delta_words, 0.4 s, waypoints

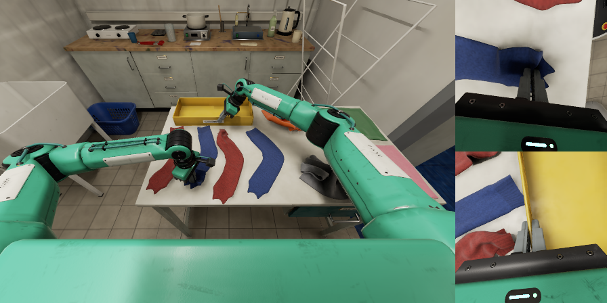R -40 521 624, -57 82 0, 0 0 100, 5. L -142 551 292, 0 100 -1, -37 -1 -93, 3. Base. Head 0 52. Camera 1426, 0 79 62, 100 0 0

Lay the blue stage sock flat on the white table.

R up 1 tipaway 1 close 5 L left 4 near 10 tipaway 0 open 37 B500500500 E500500
